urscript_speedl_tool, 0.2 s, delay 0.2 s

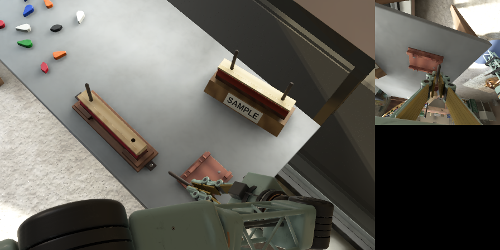R 92 1010 284, -55 74 39, -57 0 -82, 8. Camera 1077, 6 91 42, 100 -6 0

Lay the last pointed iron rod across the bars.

speedl(in_tool([-0.137, -0.004, -0.010, -0.08, 0.72, -0.13]), a=5)
rq_move(255)
